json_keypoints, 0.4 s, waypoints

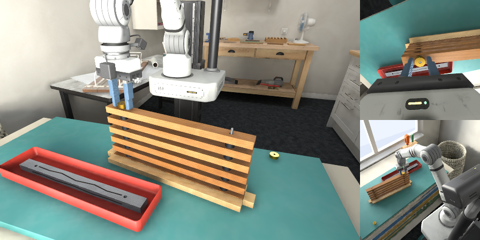R 604 47 214, 0 0 -100, 15 99 0, 36. Base. Camera 1041 370 429, -84 -30 -45, -34 94 1
{"arm": {"points": [604.2, 47.0, 334.2, 600.3, 19.0, 214.2, 608.5, 74.2, 214.1]}, "base": [0.0, 0.0, 0.000]}

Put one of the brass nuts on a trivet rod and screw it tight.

{"arm": {"points": [604.7, 47.2, 334.2, 603.6, 36.9, 214.2, 606.2, 56.8, 214.2]}}
